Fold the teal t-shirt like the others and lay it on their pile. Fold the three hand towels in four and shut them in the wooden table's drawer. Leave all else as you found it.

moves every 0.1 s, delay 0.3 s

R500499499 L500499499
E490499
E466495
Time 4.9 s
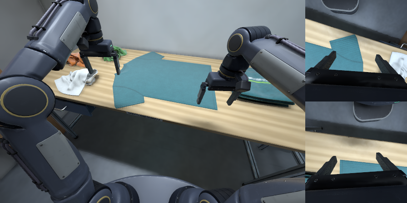C547 R562588328500600500400500506110e579538252 L449572360500600500400500506110e434542288 E503546

E432491
R500500499 E400487
E378484
E373483
E387485
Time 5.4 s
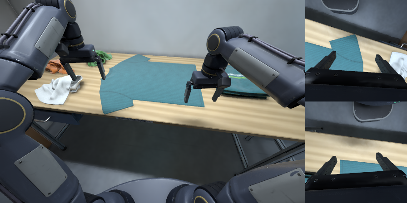C545 R544588337500600500401500490110e574538265 L428572349500600500401500490110e425542276 E493545

E415489
hold
hold
hold
hold
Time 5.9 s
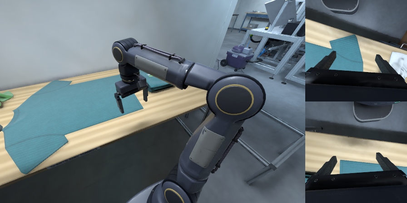C541 R477590343500600500423500436110e541540300 L373574289500600500423500436110e411544227 E460540

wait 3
E504500
E521500
E548500
E581500
E612500
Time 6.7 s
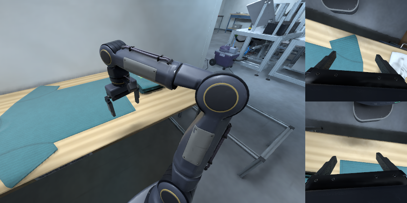C541 R472590342500600500426500433110e538540301 L370574283500600500426500433110e411544223 E457540

E635500
E651500
E657500
E652500
E639500
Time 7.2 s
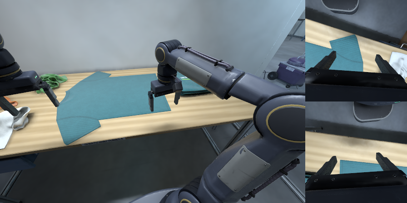C541 R523590343500600500404500471110e566540278 L406574332500600500404500471110e417544261 E482540

E615500
E585500
E550500
hold
hold
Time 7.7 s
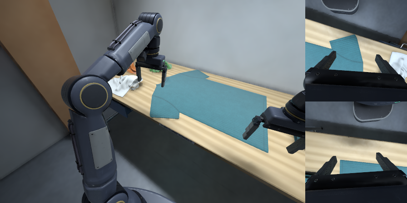C541 R597590292500600500412500547110e582540216 L507574368500600500412500547110e465544309 E527540

hold
hold
hold
hold
hold
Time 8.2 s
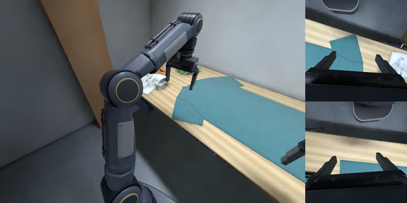C541 R607590274500600500421500561110e578540202 L531574364500600500421500561110e479544313 E537540

L499500499
hold
Re500495500 Le498494499
Re500491500 Le497490499
R499500499e500490499 Le496489499
Re500490499 Le496489499
Re500488500 Le496487499
R500500500e500486500 Le495485499
Re500485500 Le495484499
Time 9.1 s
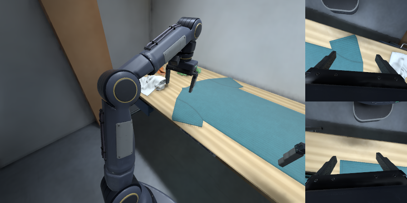C541 R607594274500600500421500561110e578541202 L531578364500600500421500561110e478544313 E537540

Re500483500 L500500499e495482499
Re501482500 Le496481499
Re501481501 Le496480499
Re501480501 L499500500e496479499
Re501479502 Le497479500
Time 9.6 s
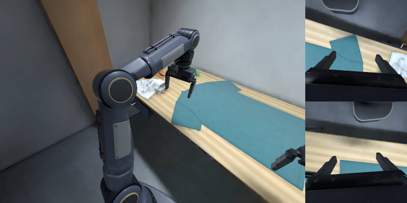C541 R607602275500600500421500561110e578541202 L531586364500600500421500561110e475544312 E537540

Re502479503 Le497479500
Re502479503 Le498479500
Re502480503 Le498480501
Re503480504 Le499480501
Re503480504 Le499480501
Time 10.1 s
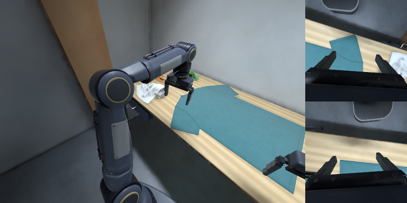C541 R607613275500600500421500561110e579541203 L531597364500600500421500561110e473544312 E537540

Re503479505 Le500479501
Re504480506 Le500480502
Re504480506 Le501480503
Re504480506 Le501481503
Re505481507 L499499499e501481503
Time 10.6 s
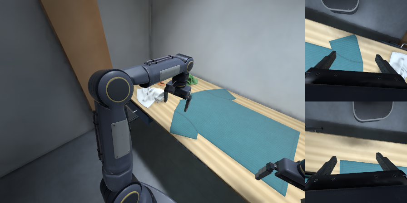C541 R607624275500600500421500561110e580542205 L531609364500600500421500561110e473545312 E537540

Re505481507 Le502481503
Re505481508 Le503481504
Re506481508 Le503482504
Re506481509 Le503481504
R499499499e506484508 Le503484504
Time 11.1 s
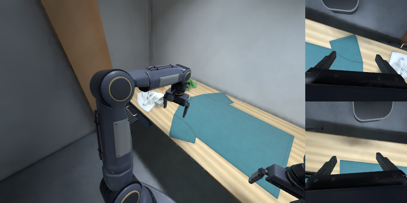C541 R607635274500600500421500561110e583542208 L531620364500600500421500561110e473545314 E537540

Re505488506 Le502488504
Re503490505 L500498499e502491503
R500498499e502492504 Le502492502
Re502494504
hold
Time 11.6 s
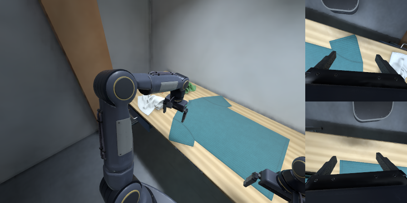C541 R607645274500600500421500561110e586543212 L531629364500600500421500561110e475546316 E537540

Re502497502 Le501497501
hold
hold
hold
hold
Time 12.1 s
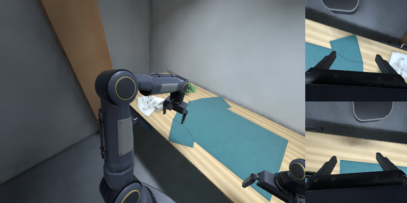C541 R607648274500600500421500561110e587543214 L531632364500600500421500561110e475546316 E537540

E498500
E484503
E457510
E423518
E391525
E368530
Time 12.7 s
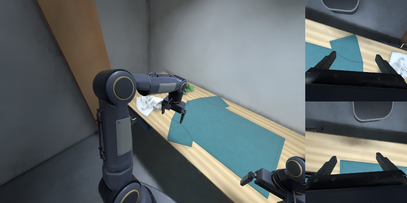C541 R606648276500600500420500560110e587543215 L529632365500600500420500560110e474546316 E536540

E356533
E358532
E373528
E399523
E434515
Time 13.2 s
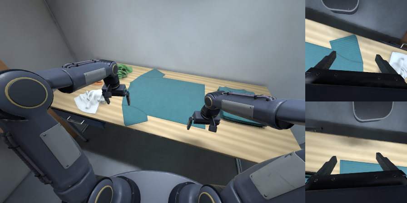C549 R556644332500600500400500501110e577539272 L441629357500600500400500501110e426542285 E500549

L500499499
hold
hold
hold
hold
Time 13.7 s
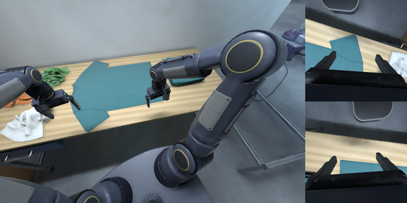C555 R508642347500600500409500459110e552537302 L393627322500600500409500459110e410540251 E475554

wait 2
B498503493
B495511478
B492520460
B490526448
B489528444
B490525450
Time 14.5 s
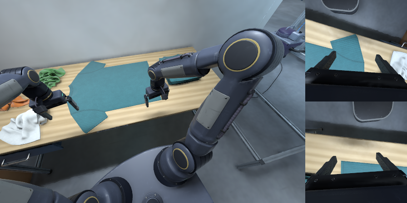C555 R506643347500600500410500457110e550537302 L392627320500600500410500457110e409540249 E474554

B492518462
B496509480
hold
hold
hold
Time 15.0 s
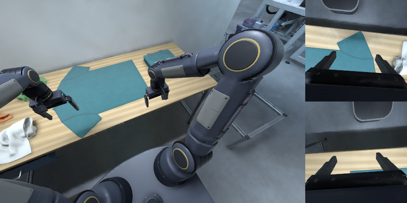C555 R506642348500600500410500457110e551537303 L392627321500600500410500457110e410540250 E474554

hold
hold
hold
E501500
E515498
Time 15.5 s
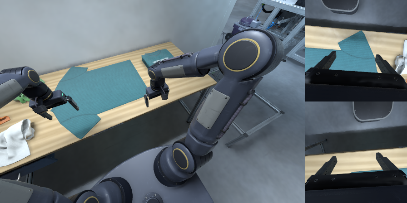C555 R506642348500600500410500457110e551537303 L392627321500600500410500457110e409540249 E474554

E542495
E571492
E589491
E585491
E561494
hold
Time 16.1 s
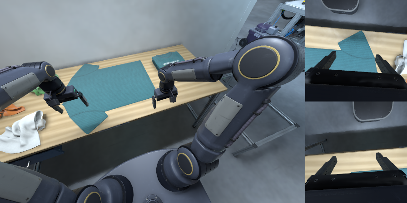C554 R517643346500600500406500466110e558538297 L401627330500600500406500466110e411541257 E479554

hold
hold
hold
hold
hold
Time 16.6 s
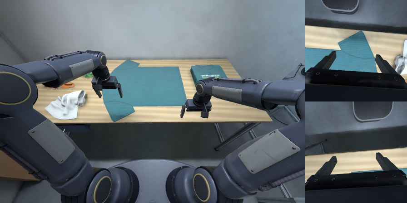C552 R556643332500600500400500501110e577538272 L442628358500600500400500501110e426541286 E500552

R500503506503500500460 L500505498503500500460
R501508514506500500460 L499513498506500500460
R502513523509500500460 L498521497509500500460
R502517531512500500500 L497528496512500500500
R502518535514500500460 L497530496514500500500
R503518536515500500460 L497531496514500500460
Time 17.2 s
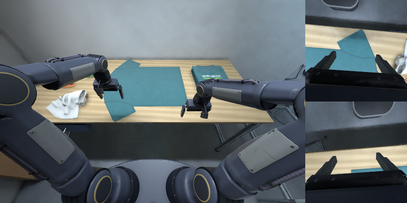C552 R557646336500600506400500501110e577539274 L442632358500600506400500501110e426541285 E500552

R503518536515500500461 L497531496514500500460
R502518536515500500500 L497530495515500500471
R502517536515500500500 L497530496515500500500
R503516535515500500500 L498529496514500500500
R502515531513500500500 L500527496512500499500
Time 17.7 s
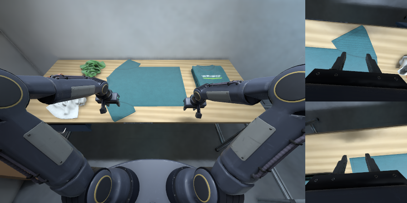C552 R559656355500595530400500501043e576542285 L440648356500595530400500501047e425540282 E500552

R502512525511500500500 L501522495510500499500
R502510523510500500500 L499518496509500500500e562510528
R502509520509500500500 L497514498509500501500e548514526
R501506516507500500500 L496511499507499501500e532515523
R500502509 L498506499504500500500e518510514
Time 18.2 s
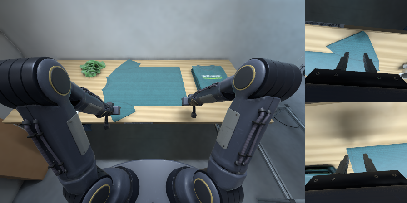C552 R560664371500587549400500501040e564547299 L440662354501587549400501501040e443541291 E500552

L500502499502500500500e506505505
Le501502501
hold
L499499500
hold
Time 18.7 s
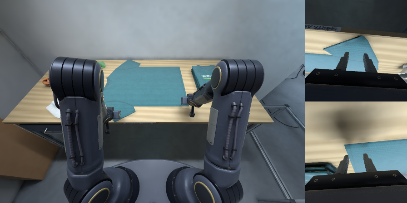C552 R561667378500582557400500501040e553551305 L439667353501582557400500501040e458546299 E500552

hold
R500499498
hold
hold
hold
R501503500501500500500 L500503499
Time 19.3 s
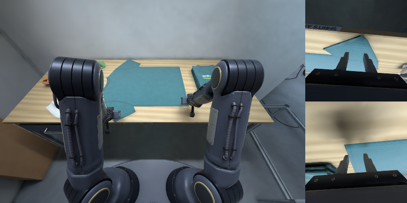C552 R561667377500582557400500501040e553551305 L439667354500582557400500501040e458546300 E500552

R501508501 L500508499
R500514502 L499513500
R500516504 L499516500
R500514503 L499514500
R500510502 L500510500
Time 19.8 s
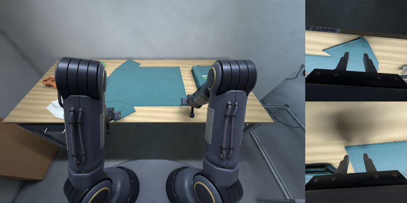C552 R561670378500582558400500501040e551552307 L439670354500582557400500501040e459547302 E500552

L500504499
R500501499
hold
R500499499500500499500
hold
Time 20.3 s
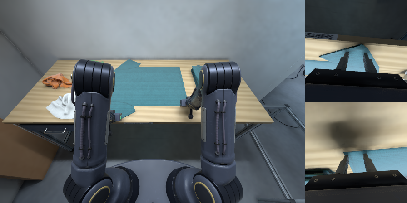C552 R561675379500582558400500501040e547557312 L439675354500582557400500501040e462553308 E500552

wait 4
L500499499
hold
hold
hold
R500501499 L500500499
R500502499 L500501499
R500502499 L500502499
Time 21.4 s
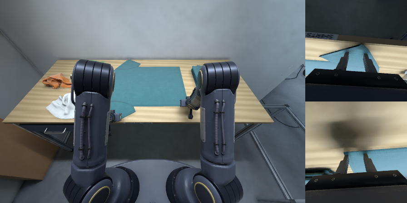C552 R561675379501582558400501501040e546557312 L439675354500582557400500501040e462553308 E500552

R500502499 L500502499
R499503499 L500502499
L500502499
hold
R500502499 L500502499
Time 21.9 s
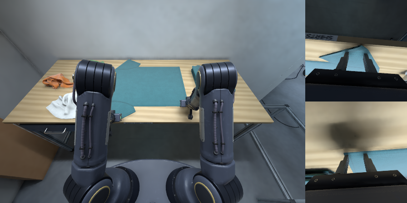C552 R561676379501582558400500501040e546558313 L439676354500582558400500501040e462554309 E500552

hold
R500502499500500500494 L500502499499500500494
hold
hold
hold
hold
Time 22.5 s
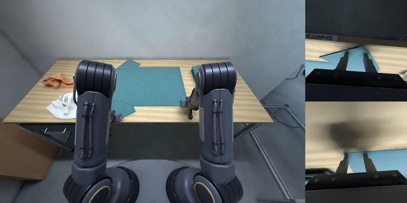C552 R561676380501581558400500501040e545558313 L439676354501582558400500501040e462554309 E500552

L499501499
R500502499499500500494 L499501499499500500495
R499502499 L500502499
R498502499500500500495 L501502499500500500494
R497502499 L502501499
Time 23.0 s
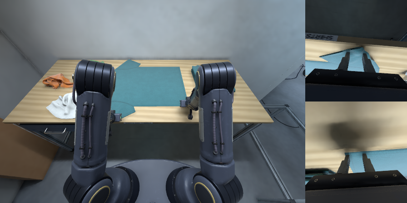C552 R561676380501581558400500501034e545558313 L439676354501582558400500501034e462554309 E500552

R497502498499500500494 L502502499500500500495
R497502498 L502502499
R498502499500500500495 L502501499499500500494
R497502499 L502502499
R497502498499500500493 L502502499500500500493
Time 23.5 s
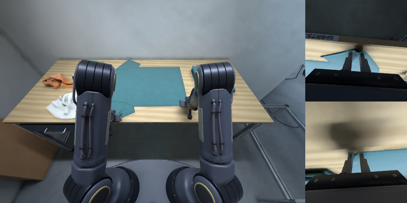C552 R560676380501581558400500501019e545558313 L439676354501582558400500501019e462554309 E500552

R497503498499500500493 L502502499500500500493
R497503499 L502502499
R495502499 L503502499
R494502499 L505502498
R495503498
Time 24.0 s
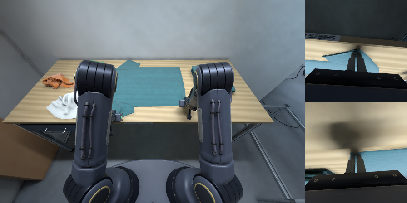C552 R559676380501581558400501501005e543558313 L440676354501582558400500501004e463554309 E500552

hold
R499502498
hold
hold
R500499495498500501500 L500498496498500501500
